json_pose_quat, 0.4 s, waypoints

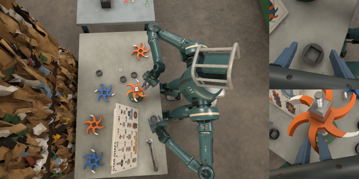R 390 -14 167, 43 39 -82, 66 -75 -1, 17. L 322 204 46, 17 -65 -74, -97 -26 1, 72. Base. Camera 487 308 1332, -2 -26 -97, -100 4 1
{"right": {"position": [0.390, -0.014, 0.167], "rotation": [0.112, -0.893, -0.333, -0.280], "gripper": 0.017}, "left": {"position": [0.322, 0.204, 0.046], "rotation": [0.220, 0.742, -0.567, 0.283], "gripper": 0.072}, "base": [0.000, 0.000, 0.000]}

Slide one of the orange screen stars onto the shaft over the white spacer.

{"right": {"position": [0.391, -0.014, 0.096], "rotation": [0.112, -0.893, -0.333, -0.281], "gripper": 0.000}, "left": {"rotation": [0.220, 0.742, -0.568, 0.282]}}
